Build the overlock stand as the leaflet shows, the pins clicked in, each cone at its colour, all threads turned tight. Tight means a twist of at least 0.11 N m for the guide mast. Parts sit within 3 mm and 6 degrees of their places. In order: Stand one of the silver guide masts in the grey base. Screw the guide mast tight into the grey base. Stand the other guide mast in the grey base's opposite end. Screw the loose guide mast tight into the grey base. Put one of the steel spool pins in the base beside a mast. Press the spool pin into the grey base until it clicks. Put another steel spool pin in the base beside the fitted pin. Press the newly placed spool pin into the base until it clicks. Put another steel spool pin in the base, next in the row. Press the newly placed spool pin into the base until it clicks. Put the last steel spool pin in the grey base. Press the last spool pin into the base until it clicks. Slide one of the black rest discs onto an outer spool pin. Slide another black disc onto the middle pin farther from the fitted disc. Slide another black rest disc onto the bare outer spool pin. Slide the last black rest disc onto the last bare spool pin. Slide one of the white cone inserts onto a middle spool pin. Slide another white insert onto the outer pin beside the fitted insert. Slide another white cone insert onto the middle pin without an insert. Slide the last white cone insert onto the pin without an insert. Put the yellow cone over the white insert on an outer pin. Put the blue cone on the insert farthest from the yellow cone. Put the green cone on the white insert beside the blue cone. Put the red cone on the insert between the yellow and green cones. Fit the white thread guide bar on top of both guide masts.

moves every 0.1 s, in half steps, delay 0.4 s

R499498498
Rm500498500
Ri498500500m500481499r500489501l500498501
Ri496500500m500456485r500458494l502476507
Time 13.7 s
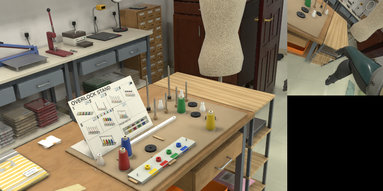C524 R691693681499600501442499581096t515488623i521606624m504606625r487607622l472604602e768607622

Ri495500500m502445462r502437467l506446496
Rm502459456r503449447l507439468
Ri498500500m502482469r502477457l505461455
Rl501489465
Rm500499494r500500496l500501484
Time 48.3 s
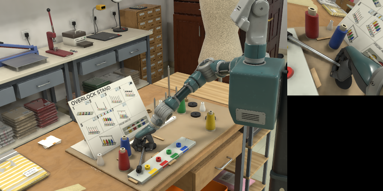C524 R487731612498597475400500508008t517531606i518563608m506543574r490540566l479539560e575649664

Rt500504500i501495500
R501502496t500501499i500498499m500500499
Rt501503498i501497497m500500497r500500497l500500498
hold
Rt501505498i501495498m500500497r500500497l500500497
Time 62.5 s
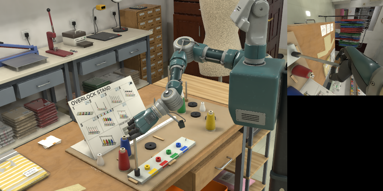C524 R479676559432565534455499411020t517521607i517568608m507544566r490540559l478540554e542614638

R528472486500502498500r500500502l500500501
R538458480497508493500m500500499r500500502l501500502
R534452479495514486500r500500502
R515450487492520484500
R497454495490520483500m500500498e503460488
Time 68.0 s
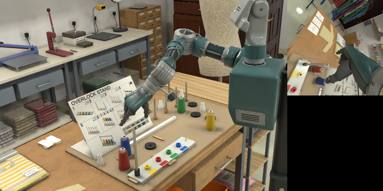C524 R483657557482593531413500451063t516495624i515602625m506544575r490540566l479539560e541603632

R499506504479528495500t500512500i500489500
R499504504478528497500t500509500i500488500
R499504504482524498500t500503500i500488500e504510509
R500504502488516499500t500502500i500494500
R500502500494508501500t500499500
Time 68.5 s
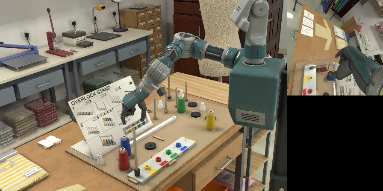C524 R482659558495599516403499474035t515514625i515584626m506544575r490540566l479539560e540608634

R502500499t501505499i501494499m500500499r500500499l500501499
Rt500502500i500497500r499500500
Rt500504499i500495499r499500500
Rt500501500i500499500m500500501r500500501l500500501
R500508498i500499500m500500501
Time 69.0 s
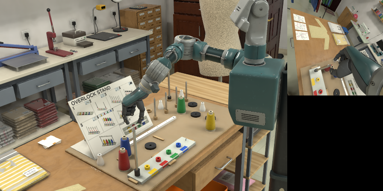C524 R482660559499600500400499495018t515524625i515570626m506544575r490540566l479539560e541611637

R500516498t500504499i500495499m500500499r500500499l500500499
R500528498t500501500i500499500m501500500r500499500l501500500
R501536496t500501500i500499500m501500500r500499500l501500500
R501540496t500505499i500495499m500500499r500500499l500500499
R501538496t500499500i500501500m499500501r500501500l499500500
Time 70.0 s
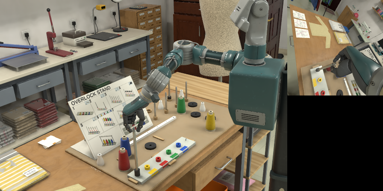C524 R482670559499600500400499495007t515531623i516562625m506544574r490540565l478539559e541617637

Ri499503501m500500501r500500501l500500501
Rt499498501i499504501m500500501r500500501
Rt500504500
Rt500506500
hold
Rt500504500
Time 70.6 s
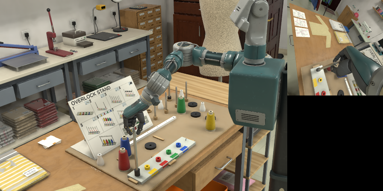C524 R482673559499600500400499495004t516533624i516561625m506543574r490540566l479539559e541618637

Rt500501499i500498499
Rt500506498i501494498m500500499r500500499l500500499
Rt501510496i502489497m500500497r500500497l501500497
Rt501513495i502488496
Rm500500497r500500497l501501497
Rt501513496i501490497m500500497r500500497l501500498
Rm500500497l500500498
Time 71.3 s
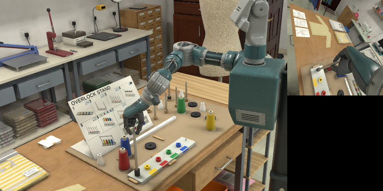C524 R482672559499600500400499495001t515536624i516561624m506544574r490540566l478539560e541618637

Rm500500497r500500497l500500498
Rm500500497l500500498
Rm500500497r500501497l500501498
hold
Rm500500497r500501498l500501498
hold
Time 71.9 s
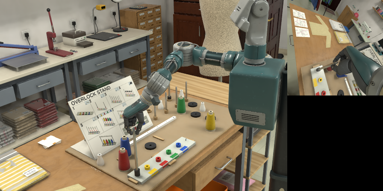C524 R482672559499600500400499495000t515538624i516559624m507544569r490540561l479540555e541618637

hold
Rm500501498r499501499l500501499
hold
hold
Rr500502499
hold
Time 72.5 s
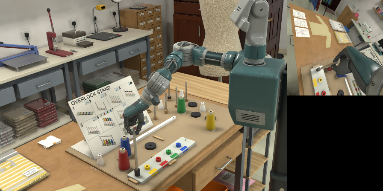C524 R482672559499600500400499495000t515538624i516559624m507545563r490541557l478542551e541618637

hold
Rt501507497i501493497m500500501r500499501l500500501
Rt500496500i500504500m500500502r500498502l500499502
Rt499495500i501505500m500500503r500498503
Rt495497500i505503500r500499503l501499502
Rt491501500i508499500m500500502
Rt489505500i509496500m500499502r500500502l501500502
Rt493506500i506495500
Rt501509499i501493499m500500502
Rt509512498i496488497r500500501
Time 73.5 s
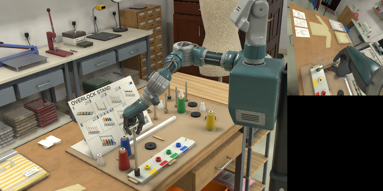C524 R482672559499600500400499495006t514533624i518563624m507545565r490541559l478541553e541618637

Rt512514497i495486496l500500501
Rt513508498i496491497
Rt512508498
Rt512509497i496491496m500500501r500500501
Rt512511496
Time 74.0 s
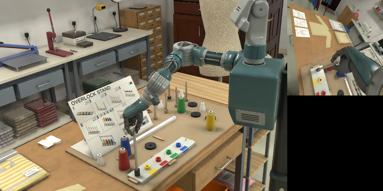C524 R482672559499600500400499495000t506541624i525555624m507545568r490541561l479541555e541618637

Rt512513495i497490495
Ri498489495
Rt511515494i498488494
Rt510516494i499487495
hold
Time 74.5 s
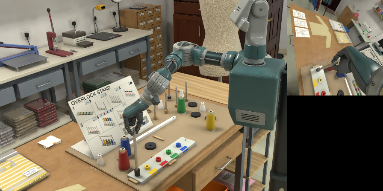C524 R482672559499600500400499495000t509539624i521556625m507545569r490541562l478541556e541618637

Rt505499500i499502500
Rt504496500i499505500
Rt503496500i499505500
Rt498497500i502503500
Rt492500500i506500500
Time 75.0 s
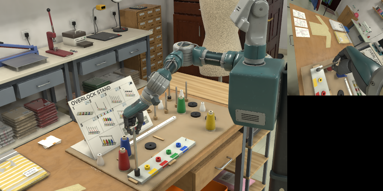C524 R482672559499600500400499495000t512538624i517558625m507545569r490541562l478541556e541618637

Rt489504500i510497500
Rt490506500i509495500
Rt497508499i504493499
Rt505511498i497490497
Rt511514497i494486496
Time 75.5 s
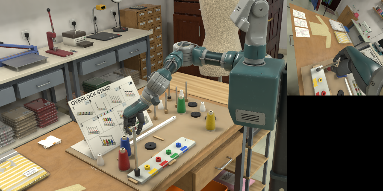C524 R482672559499600500400499495006t513533624i518563625m507545569r490541562l478541556e541618637

Rt513509498i495491497
hold
hold
Rt512511496i498491496
Rt512512495i498490495
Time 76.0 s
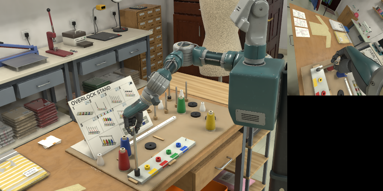C524 R482672559499600500400499495000t506542624i524555624m507545569r490541562l478541556e541618637

Rt511513495i497489495
Rt511514495i497488495
Rt510515494
Rt510516494
Rt505500499i499502500
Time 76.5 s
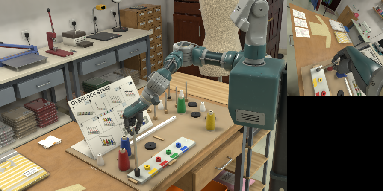C524 R482672559499600500400499495000t509540624i521556624m507545569r490541562l478541556e541618637

Rt504498500i499504500
Rt504496500i499506500
Rt500497500i501504500
Rt495499500i505502500
Rt490502500i509498500
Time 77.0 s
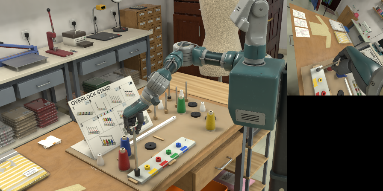C524 R482672559499600500400499495000t513537624i516558624m507545569r490541562l478541556e541618637

Rt489505500i510495500
Rt494507500i506494500
Rt502510499i500491498
Rt509513497i495487496
Rt511514496i494486495
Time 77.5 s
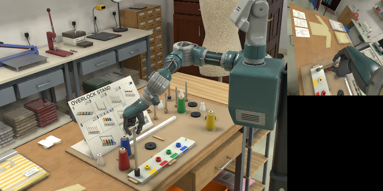C524 R482672559499600500400499495005t511534624i521563625m507545569r490541562l478541556e541618637

Rt513508498i496492497
Rt513508498
Rt513510497i497492496
Rt512512496i497490496
Rt511513495i497489495
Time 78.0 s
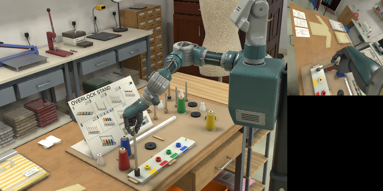C524 R482673559499600500400499495000t506542624i524555624m507545569r490541562l478541556e541618637

Rt511514494
Rt511515494i498487495
Rt510516494
hold
Rt504499500i499503500
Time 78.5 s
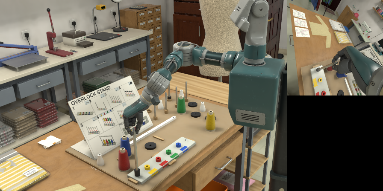C524 R482672559499600500400499495000t510539624i520557624m507545569r490541562l478541556e541618637

Rt504496500i499506500
Rt502496500
Rt497498499i503503500
Rt492501500i508499500
Rt489504500i510496500
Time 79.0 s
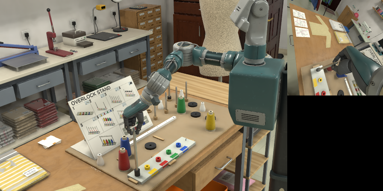C524 R482672559499600500400499495000t513537624i516559625m507545569r490541562l478541556e541618637

Rt492506500i508494500
Rt499508499i502493499
Rt507512498i497489497
Rt511514497i494486495
Rt512509498i495491497
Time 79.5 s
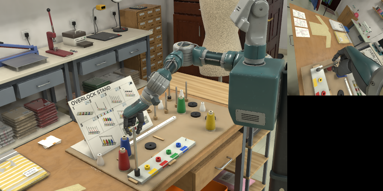C524 R482672559499600500400499495004t508535624i523562625m507545569r490541562l478541556e541618637

hold
Rt512510497
Rt512511496
Rt512513495i498489495
Rt511514495i497489495
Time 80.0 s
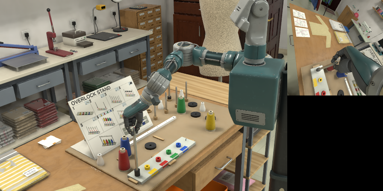C524 R482672559499600500400499495000t507541624i523555624m507545569r490541562l478541556e541618637

Rt510515494i497488494
Rt510516494
hold
Rt504500499i499502500
Rt503497499i499504500
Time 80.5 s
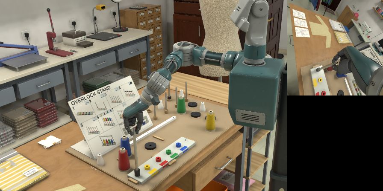C524 R482672559499600500400499495000t510538624i520557625m507545569r490541562l478541556e541618637

Rt503496499i499505500
Rt499497500i501504500
Rt494499500i506501500
Rt490503500i510497500
Rt490506500i510495500
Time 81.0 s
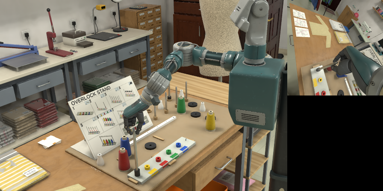C524 R482673559499600500400499495002t515536624i516560624m507545569r490541562l478541556e541618637

Rt495507500i505494500
Rt503510499i498491498
Rt510513498i494487496
Rt512513497i495487495
Rt513508498i497492497
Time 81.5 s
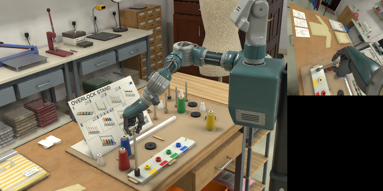C524 R482672559499600500400499495002t506536624i525561624m507545569r490541562l478541556e541618637

Rt513509498
Rt513510497i497491496
Rt512511496i497490496
Rt512513495i497489495
Ri497488495
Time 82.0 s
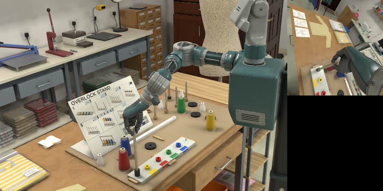C524 R482672559499600500400499495000t507541624i523555624m507545569r490541562l478541556e541618637

Rt511515494i498487495
Rt510516494
hold
Rt504498500i499503500
Rt503495500i498506500
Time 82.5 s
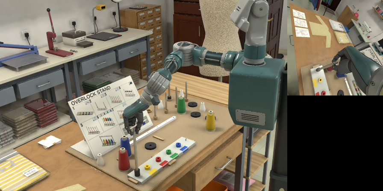C524 R482672559499600500400499495000t511538624i519558624m507545569r490541562l478541556e541618637

Rt502496500i499505500
Rt496498500i504503500
Rt491502500i509499500
Rt489505500i510496500
Rt493506499i507494499
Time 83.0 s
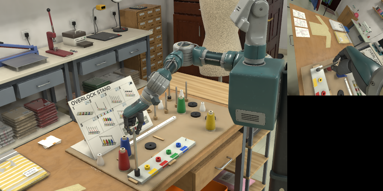C524 R482672559499600500400499495002t515535625i516561625m507545569r490541562l478541556e541618637

Rt501509499i501492499
Rt508512498i496488497
Rt511514497i494486496
Rt512509498i495491497
Rt512509498
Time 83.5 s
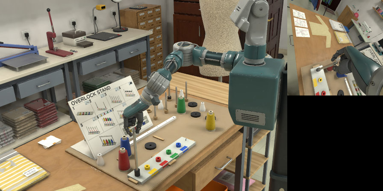C524 R482672559499600500400499495000t505537624i526560625m507545569r490541562l478541556e541618637

Rt513510497
Rt512512496i498491496
Rt513513495i498490495
Ri497489494
Rt512515494i498488494
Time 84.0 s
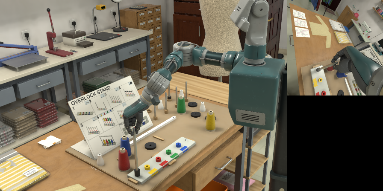C524 R482672559499600500400499495000t507540624i522556625m507545569r490541562l478541556e541618637

Ri499487495
hold
Rt504499500i499502501
Rt504495500i499505500
Ri499505500
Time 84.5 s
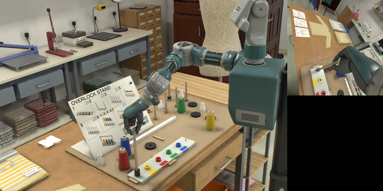C524 R482673559499600500400499495000t511538624i517558624m507545569r490541562l478541556e541618637

Rt499497500i503503500
Rt492500500i507500500
Rt489504500i510497500
Rt490506500i509495500
Rt497507499i503493499
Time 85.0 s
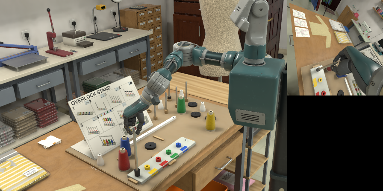C524 R482672559499600500400499495004t516534624i515562625m507545569r490541562l478541556e541618637

Rt505511498i497490497
Rt511514497i494486495
Rt513509498i496491497
hold
Rt512509498i497492497
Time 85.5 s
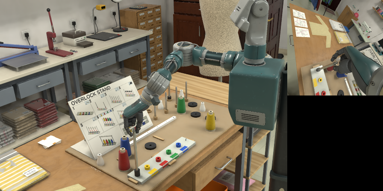C524 R482672559499600500400499495000t504539624i527558625m507545569r490541562l478541556e541618637

Rt512510497i497491496
Rt512512496i497490496
Rt512513495i497489495
Rt512514494i498488495
Rt511515494
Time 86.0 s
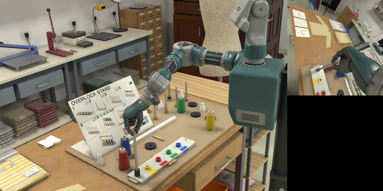C524 R482672559499600500400499495000t508541624i523556624m507545569r490541562l478541556e541618637

Ri500487495
Rt506500500i498502500
Rt506497500i498505500
Rt505496500i499506500
Rt500497500i500504500
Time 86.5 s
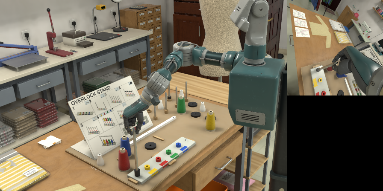C524 R482672559499600500400499495000t511538624i518557625m507545569r490541562l478541556e541618637

Rt494499500i505501500
Rt490502500i509498500
Rt489505500i510495500
Rt494507499i506494499
Rt502510499i500491498
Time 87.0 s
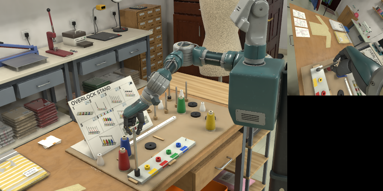C524 R482672559499600500400499495005t516534624i516563625m507545569r490541562l478541556e541618637

Rt509513497i495487496
Rt511514497i494486496
Rt512508498i496492497
Rt513509498
Rt513510497i497492496
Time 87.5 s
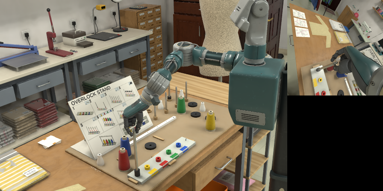C524 R482672559499600500400499495000t505540624i526557624m507545569r490541562l478541556e541618637

Rt512512496i497491496
Rt512513495i497489495
Rt511514494i498488495
Rt511515494
hold
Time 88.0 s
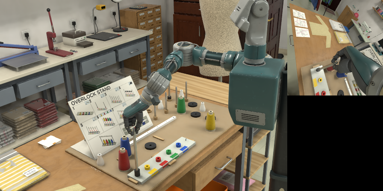C524 R482672559499600500400499495000t508540624i522556624m507545569r490541562l478541556e541618637

Ri500487495
Rt505499500i498503500
Rt505496500i498506500
Rt503496500
Rt497498499i503503500
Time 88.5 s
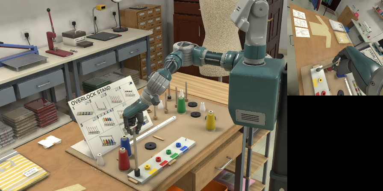C524 R482672559499600500400499495000t511538624i518557624m507545569r490541562l478541556e541618637

Rt491501500i507500500
Rt489504500i510496500
Rt492506500i508495500
Rt499508499i503493499
Rt507512498i497489497
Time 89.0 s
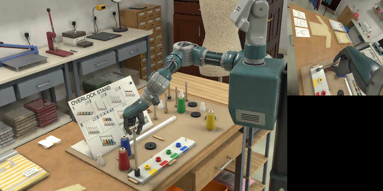C524 R482672559499600500400499495005t515533624i516563624m507545569r490541562l478541556e541618637

Rt511514497i494486495
Rt512509498i495491497
Rt512508498
Rt513509498
Rt512511496
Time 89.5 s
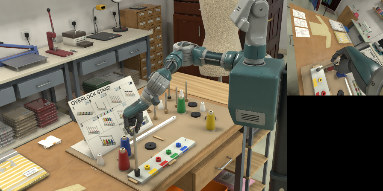C524 R482672559499600500400499495000t506541624i525555624m507545569r490541562l478541556e541618637

Rt511513495i497489495
Ri497488495
Rt511515494
hold
hold
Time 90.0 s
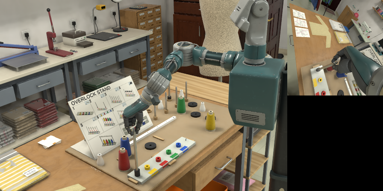C524 R482672559499600500400499495000t509539625i522557625m507545569r490541562l478541556e541618637

Rt504500500i498502500
Rt504497500i498505500
Rt503496500i498506500
Rt499497500i501504500
Rt493499500i506501500
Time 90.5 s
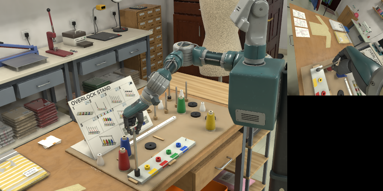C524 R482672559499600500400499495000t513537624i517558625m507545569r490541562l478541556e541618637

Rt490503500i510497500
Rt490506500i510495500
Rt496507499i505493499
Rt503510498i498490498
Rt510513497i494487496
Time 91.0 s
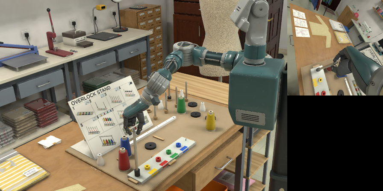C524 R482672559499600500400499495006t513533625i518564625m507545569r490541562l478541556e541618637

Rt511513497i494487496
Rt512509498i496492497
Rt513509498
Rt513511497
Rt513512496i498490496
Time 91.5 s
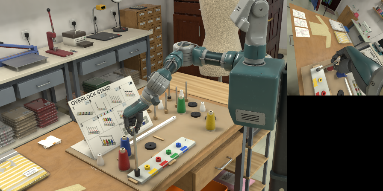C524 R482672559499600500400499495000t506541624i525555624m507545569r490541562l478541556e541618637

Rt512513495i497489495
Rt512514494
Rt512515494i498488494
hold
Ri501487495
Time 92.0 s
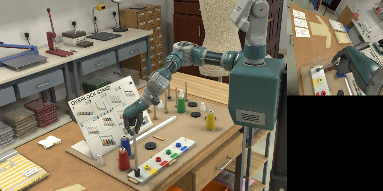C524 R482672559499600500400499495000t508540624i521556625m507545569r490541562l478541556e541618637

Rt504498500i499503500
Rt504495500i499506500
Rt502495500i500505500
Rt497498500i504503500
Rt491502500i509499500
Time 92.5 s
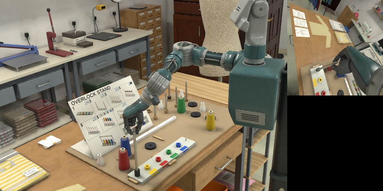C524 R482673559499600500400499495000t513538624i516558624m507545569r490541562l478541556e541618637

Rt489505500i510496500
Rt493506500i507494500
Rt500508499i501492499
Rt508512498i496488497
Rt511514497i494486495
